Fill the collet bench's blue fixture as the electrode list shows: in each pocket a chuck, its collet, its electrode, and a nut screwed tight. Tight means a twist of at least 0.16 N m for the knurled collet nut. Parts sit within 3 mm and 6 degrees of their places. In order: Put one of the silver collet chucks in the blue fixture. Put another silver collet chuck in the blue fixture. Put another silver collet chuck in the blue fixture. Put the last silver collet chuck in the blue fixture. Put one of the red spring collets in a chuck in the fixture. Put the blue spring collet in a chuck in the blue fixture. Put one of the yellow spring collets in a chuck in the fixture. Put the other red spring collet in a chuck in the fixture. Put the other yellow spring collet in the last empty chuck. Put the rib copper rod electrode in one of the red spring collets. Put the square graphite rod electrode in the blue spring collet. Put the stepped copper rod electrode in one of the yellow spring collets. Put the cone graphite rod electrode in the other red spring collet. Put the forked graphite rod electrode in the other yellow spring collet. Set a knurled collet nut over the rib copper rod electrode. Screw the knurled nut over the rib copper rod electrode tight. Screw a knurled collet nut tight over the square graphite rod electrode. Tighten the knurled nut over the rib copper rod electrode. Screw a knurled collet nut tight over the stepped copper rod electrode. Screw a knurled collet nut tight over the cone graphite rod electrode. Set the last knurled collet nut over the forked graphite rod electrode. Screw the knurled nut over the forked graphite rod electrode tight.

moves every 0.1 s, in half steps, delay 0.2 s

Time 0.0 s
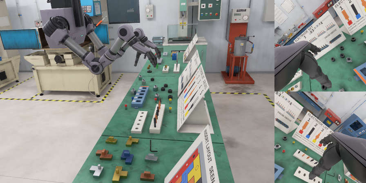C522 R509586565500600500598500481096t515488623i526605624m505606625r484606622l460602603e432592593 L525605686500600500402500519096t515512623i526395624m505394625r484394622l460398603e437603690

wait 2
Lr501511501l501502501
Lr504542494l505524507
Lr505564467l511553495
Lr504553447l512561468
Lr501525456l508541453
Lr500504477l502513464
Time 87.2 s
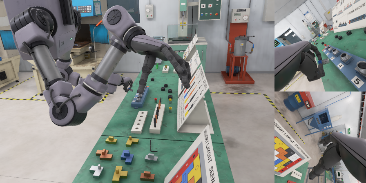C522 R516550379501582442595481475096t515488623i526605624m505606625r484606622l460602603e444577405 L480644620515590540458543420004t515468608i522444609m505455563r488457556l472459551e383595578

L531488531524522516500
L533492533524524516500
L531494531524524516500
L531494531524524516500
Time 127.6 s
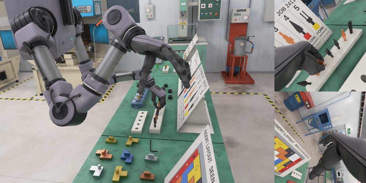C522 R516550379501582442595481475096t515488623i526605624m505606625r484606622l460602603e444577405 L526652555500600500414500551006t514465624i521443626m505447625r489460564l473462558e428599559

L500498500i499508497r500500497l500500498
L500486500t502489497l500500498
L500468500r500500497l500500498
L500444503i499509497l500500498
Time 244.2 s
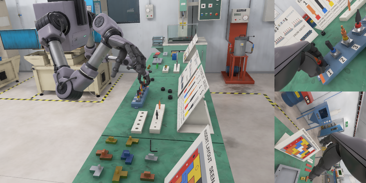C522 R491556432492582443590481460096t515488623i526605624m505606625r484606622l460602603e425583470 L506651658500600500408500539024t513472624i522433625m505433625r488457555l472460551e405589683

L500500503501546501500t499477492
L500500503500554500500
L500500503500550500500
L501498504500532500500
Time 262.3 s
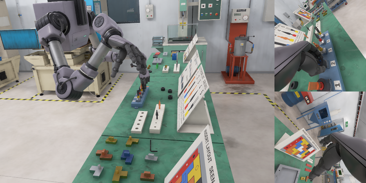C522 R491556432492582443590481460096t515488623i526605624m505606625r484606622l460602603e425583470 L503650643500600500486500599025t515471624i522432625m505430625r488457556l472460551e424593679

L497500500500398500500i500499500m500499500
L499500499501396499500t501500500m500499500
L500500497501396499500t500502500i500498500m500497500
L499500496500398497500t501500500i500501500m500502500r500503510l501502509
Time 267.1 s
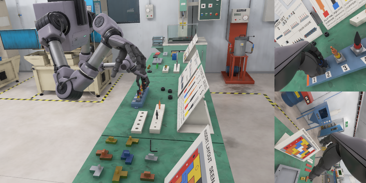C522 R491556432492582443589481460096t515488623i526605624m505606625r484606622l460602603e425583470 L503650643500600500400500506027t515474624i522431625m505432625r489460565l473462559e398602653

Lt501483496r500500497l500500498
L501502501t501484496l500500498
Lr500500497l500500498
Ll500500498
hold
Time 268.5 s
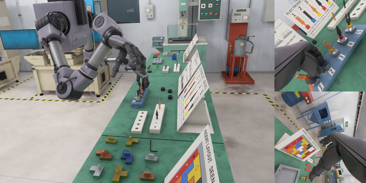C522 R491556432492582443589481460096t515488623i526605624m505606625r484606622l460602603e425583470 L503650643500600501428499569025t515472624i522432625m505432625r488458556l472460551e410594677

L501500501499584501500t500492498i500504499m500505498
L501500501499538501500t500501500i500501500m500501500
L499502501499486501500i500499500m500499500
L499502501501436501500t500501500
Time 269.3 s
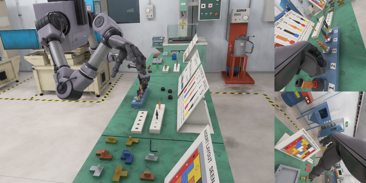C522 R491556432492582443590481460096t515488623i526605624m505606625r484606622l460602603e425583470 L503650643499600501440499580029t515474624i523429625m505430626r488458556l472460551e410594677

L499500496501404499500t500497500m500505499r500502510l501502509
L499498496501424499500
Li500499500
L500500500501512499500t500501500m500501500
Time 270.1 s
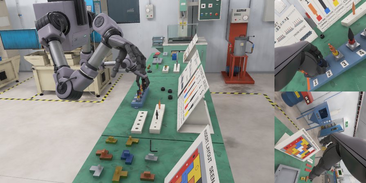C522 R491556432492582443590481460096t515488623i526605624m505606625r484606622l460602603e425583470 L503651643500600501407499537028t515473624i523428625m505431625r489460565l473463559e403598667

L501498501499608501500t500485496i499508499m500509498r500500497l500500498
L500498500497608503500t500486496m500509497l500500498
L500498500496584501500t500493498i500504499m500505498r500500499
L500498500497540500500t501500500i500499500m500500499r500500502l500500501
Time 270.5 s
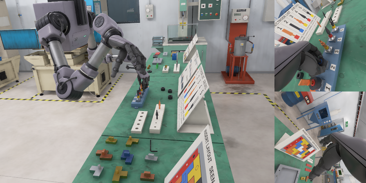C522 R491556432492582443589481460096t515488623i526605624m505606625r484606622l460602603e425583470 L503651643501600502460499592025t515470624i523429625m505432625r489460561l473463555e419593679

L499500499499486501500t501500500m500499500
L499500499500436503500t501500500i500498500m500499500
L497500500501406501500t500500499m500499500
L497500497500394500500t500501500i500498500m500499500
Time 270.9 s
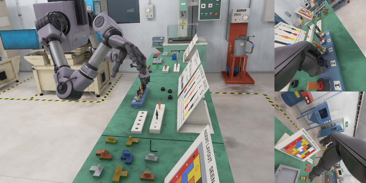C522 R492556432492582443589481460096t515488623i526605624m505606625r484606622l460602603e425583470 L504650643500600500474500597028t515472624i523428625m505431625r489460563l473463556e419592680

L499500496499394499500t500502500i500498500m500498500
L500500497500396497500t500501500
L500500497501404499500t500502500i500504500m500503500r500500503l500500503
L499498496501422499500m500505500
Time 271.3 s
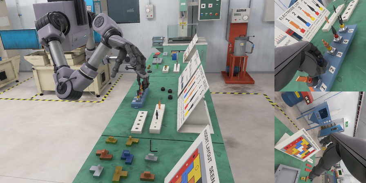C522 R491556432492582443590481460096t515488623i526605624m505606625r484606622l460602603e424583470 L503650643499600500415499552032t515474624i523426625m505429625r489460563l473463556e403598668

L501498499503462497500l500500503
L500500500503512497500t500502500i500505500m500505500
L500502503501556499500i500505500m500500499
L500500503501586501500i500502500m500499500
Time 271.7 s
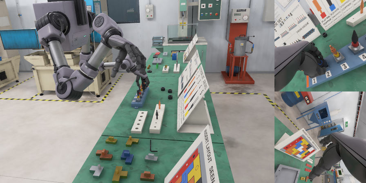C522 R491556432492582443589481460096t515488623i526605624m505606625r484606622l460602603e425583470 L503650643500600500401500512029t515476624i523430625m505433625r489460566l473463559e399601657

L499500501500602503500t500494499i500502499m500503499l500500499
L499500501499608501500t501488498i500505498m500507498r500500497l500500498
L500500503499608501500t501483496i499508498m500509497l500500497
L500500503499608501500t501486497i499509498r500500497
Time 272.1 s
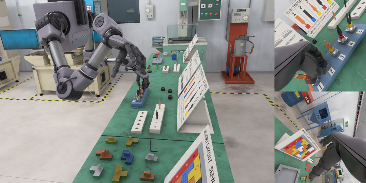C522 R491556432492582443589481460096t515488623i526605624m505606625r484606622l460602603e425583470 L503651643500600501428499569027t515475624i522431625m505433625r489460566l473463559e410594677

L499498501496586501500i499510498m500508497r500500497l500500498
L499498501497544503500l500500498
Lr500500497l500500498
Lt500491498i499507499m500505499r500499497l500500498
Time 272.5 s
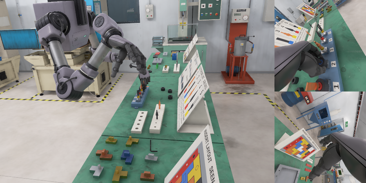C522 R492556432492582443589481460096t515488623i526605624m505606625r484606622l460602603e425583470 L504650643501600500486500599025t515473624i522431625m505435625r489460562l473463556e424593678

L499500501500500500500l500499498
Lr500499497l500499498
Lm500506498r500499498l500499498
L499500501500498500500t500495499i500504499m500503499r500500499l500500499
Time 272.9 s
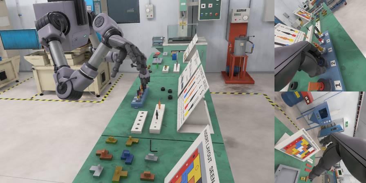C522 R491556432492582443589481460096t515488623i526605624m505606625r484606622l460602603e425583470 L504650643500600500488500599025t515473624i522431626m505435625r488459558l473462554e424593678

Lt501500500i500499500m500500499r500500502l500501501
L499500501501474501500t500501500m500499500r500501502
L499502501501434501500i500499500
L497502500500406500500t500501500i500499500m500499500
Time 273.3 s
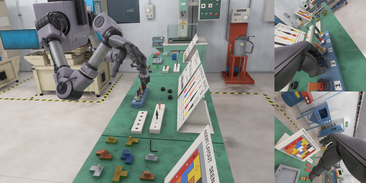C522 R491556432492582443589481460096t515488623i526605624m505606625r484606622l460602603e425583470 L504650643500600500485500599027t515474624i522430626m505434625r488459558l473462553e422593679

L496500499499394499500t500501500i500499500
L497500497500396497500t500504500i500496500m500498499
L500498497500392497500t500503500
L500498497501404499500t500497501i499506500m500501500r500501507l500500506
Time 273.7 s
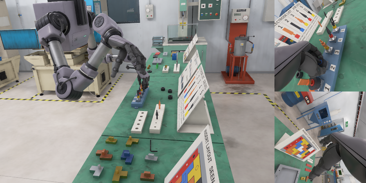C522 R491556432492582443590481460096t515488623i526605624m505606625r484606622l460602603e425583470 L503651643499600500426499567030t515475624i523428626m505431626r488459559l473463554e406596673

L500498497501426499500t500496500i499507499m500500501
Lt500495500i499507499m500499500
L500500500501510499500t500495500i500502499m500499500
L501500501501556499500t501494499i500505499m500504499
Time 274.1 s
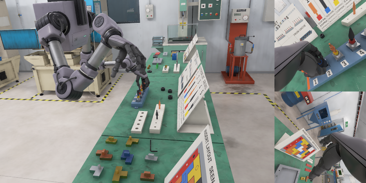C522 R491556432492582443589481460096t515488623i526605624m505606625r484606622l460602603e425583470 L503650643499600499401499512029t515474624i522431626m505430626r489460565l473463559e399602656

L500500503501588499500t501488497i499509498m500508498r500499498l500500498
L501500501500600500500t501483494i499511497m500510497r500500497
L503498503499606501500t501484495m500508497l500500497
L503498503499608501500t500484495i499511497r500500497
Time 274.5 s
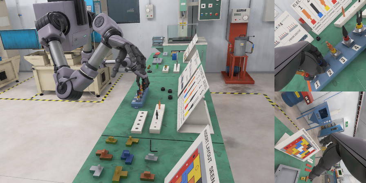C522 R491556432492582443590481460096t515488623i526605624m505606625r484606622l460602603e425583470 L503651643500600501416500554026t516472624i522432625m505431625r489460565l473462559e406596673

L503498503499608501500i499510498r500500497l500500498
L501498501497582500500t500492498i500505499m500504499r500500499l500500499
L501496501497538500500t501500500i500501500m500500501r500500502l500500501
L499498501500486500500t500501500i500499500m500499500
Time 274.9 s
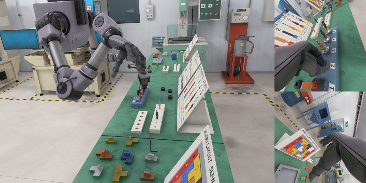C522 R491556432492582443589481460096t515488623i526605624m505606625r484606622l460602603e425583470 L503651643500600501477499597025t515472624i522432625m505432625r489460561l473462556e423593679

L500500500501436501500t500501500
L497500500500406500500i500499500m500499499
L499500499499396499500t500501500
L499500499499396499500t500503500i500498500m500497500
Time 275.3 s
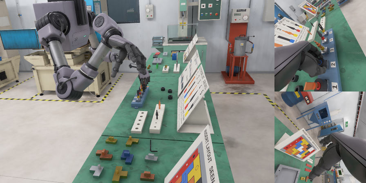C522 R491556432492582443590481460096t515488623i526605624m505606625r484606622l460602603e425583470 L503651643499600501457499590029t516474624i523430626m505430625r489460563l473462557e414593679

L500500497500394500500i500498499
L500500497501404499500t499497500i500502499m500503500r500500503l500500502
L500498497503424497500i500501500
Li500499500l500500502
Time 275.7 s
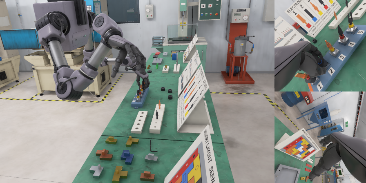C522 R491556432492582443590481460096t515488623i526605624m505606625r484606622l460602603e425583470 L503651643499600499406499535033t515476624i523428625m505427625r489460563l473462557e400600662

L500500500501512499500t500501500i500499500m500500501
L501502501500556500500t501495499i500502500m500503499r500500499
L500502503500586500500t502488497i499506499m500506498r500500497l500500498
L500500503500602500500t502483495i499508498m500508496
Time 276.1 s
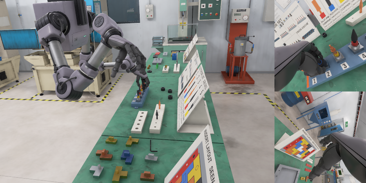C522 R491556432492582443590481460096t515488623i526605624m505606625r484606622l460602603e425583470 L503651643500600500402500522030t515474624i523428625m505430626r489460566l473462559e400600661

L501498501500608500500m500507497r500500497l500500497
L503498500499606501500t500485496i499508499m500508498r500500497
L503498500499606501500i499508499l500500498
L501496499499582501500t500493498i500504499m500504499r500500499l500500499
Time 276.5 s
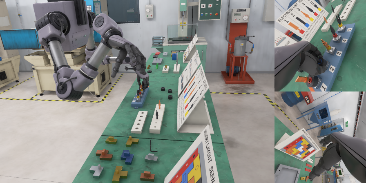C522 R491556432492582443589481460096t515488623i526605624m505606625r484606622l460602603e425583470 L503651643500600502444499583025t516471624i523430625m505432624r489460563l473462557e415593679

L500498500499542501500t501500500i500500499m500500499r500500502l500500501
L500498500499486501500t501500500i500499500
L499498499499436501500t500501500i500499500m500499500
L496500499499406501500i500499500m500499500
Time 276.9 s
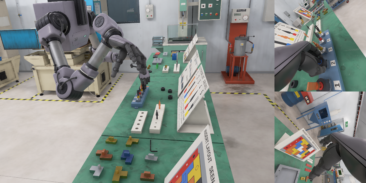C522 R492556432492582443589481460096t515488623i526605624m505606625r484606622l460602603e425583470 L504651643501600501484499599027t516472624i523429625m505431625r489460562l473463556e422593679

L497502497500396500500t500501500i500499500m500498500
L500500497500394497500i500498500
L500500497500394497500
L497500497501406499500t499501500i500502500m500503501r500500503l500500502
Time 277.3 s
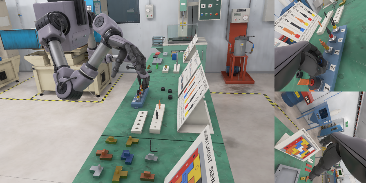C522 R491556432492582443590481460096t515488623i526605624m505606625r484606622l460602603e424583470 L503651643499600500426499567030t516474624i523428625m505429624r489460563l473462557e406596673

L500500497501422499500i500504500
L501498499501448499500m500504500l500500502
Li500504500m500505500
L500500500i500504500m500505500
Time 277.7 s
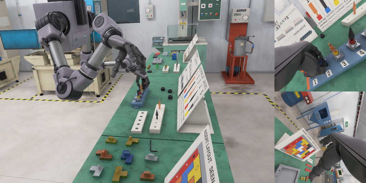C522 R491556432492582443589481460096t515488623i526605624m505606625r484606622l460602603e425583470 L503651643500600499401500510030t515475624i523429625m505431625r489460566l473463559e398602654

Lm500499500
Lt501496499i500500499m500501499
Lt501489498i500502499m500504498r500500498l500500498
Lt502485496i500505498m500508497r500500497
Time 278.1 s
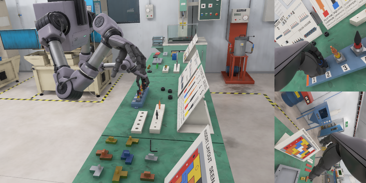C522 R491556432492582443589481460096t515488623i526605624m505606625r484606622l460602603e425583470 L503650643500600500400500506028t515476624i522432625m505433626r489460566l473462559e398602653

L497502500500498500500t501489497i500505499m500506498l500500497
Lt501490498i500506499m500506498r500500497
Lm500507498r500500497l500500498
Lt501490498l500500498
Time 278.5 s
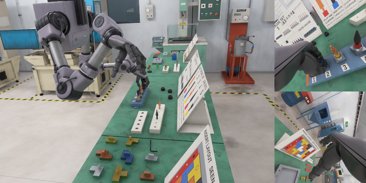C522 R491556432492582443589481460096t515488623i526605624m505606625r484606622l460602603e425583470 L503651643500600500400500505025t515473624i522431625m505433625r489460563l473462557e398602652

Lt501488497r500500497l500500498
L499502499500504500500t502486496i499508498m500508497l500500498
L497502500500524500500t502485496r500499497l500499498
L499502501500548500500l500499498
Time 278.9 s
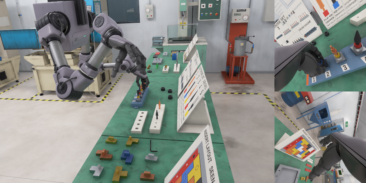C522 R491556432492582443589481460096t515488623i526605624m505606625r484606622l460602603e425583470 L503651643500600500400500505025t514473624i522431625m505434625r489460560l473462554e398602653

L499502501501576501500r500499498l500499498
L499502501501596501500
L499502501499606501500
L499502501499606501500t501486496r500499499l500499499
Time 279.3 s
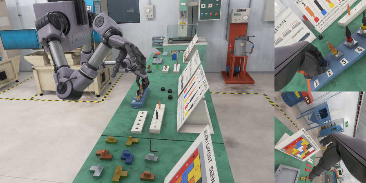C522 R491556432492582443589481460096t515488623i526605624m505606625r484606622l460602603e425583470 L503651643500600501411500546025t515472624i522432625m505434625r488459557l473461552e404597670

L497502503499606501500
L497502503499600501500t500489497i500506499m500506498
L497502503497560503500t500497499i500502499m500502499
L497502503500516503500t500501500i500499500m500499500r500501501l500501501
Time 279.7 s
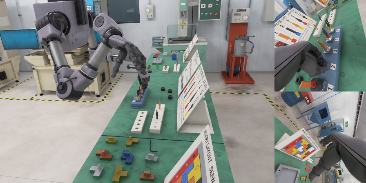C522 R492556432492582443589481460096t515488623i526605624m505606625r484606622l460602603e425583470 L503651643501600501469499595025t515472624i522431625m505434625r488458556l472461551e421593679

L496502501501460501500
L496502501501418501500t500501500
L497502500500398500500t501501500i500499500m500500499
L499500499499392499500t501503500i500497500m500500499
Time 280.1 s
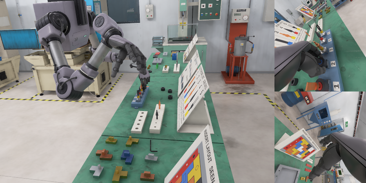C522 R492556432492582443590481460096t515488623i526605624m505606625r484606622l460602603e425583470 L503651643500600501466499594029t515474624i523430625m505431625r488458557l473461552e416593679

L500498497500394497500
L500498497500396497500t500500501i500500501m500499501r500501509l500501508
L500498497501414499500t499497501i500503501
L500498497501440499500m500499500
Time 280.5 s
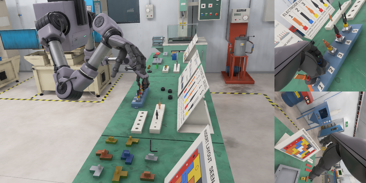C522 R491556432492582443590481460096t515488623i526605624m505606625r484606622l460602603e425583470 L503651643499600500410499543033t516476624i523427625m505429625r488459557l473461552e401599664

L503498500501486499500t500495500i499506500l500500502
L501500501501532499500t500494500i499507500
L501498504501572499500t500496499i500503499m500501500
L500500503500596500500t501490497i500505498m500504499r500500498l500500498
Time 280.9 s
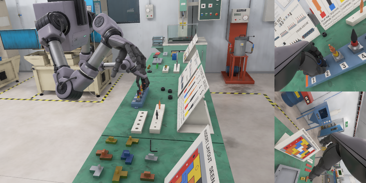C522 R491556432492582443590481460096t515488623i526605624m505606625r484606622l460602603e425583470 L503651642499600500402499518029t515473625i522430626m505429625r489460566l473462560e399601659

L501498504500604500500t501485495i499508497m500507498r500500497
L503498503500608500500t501483495i499510498m500508498l500500497
L504498501499606501500t500485495i499510498r500500497
L504496501497600500500t500489497i499507499m500506499
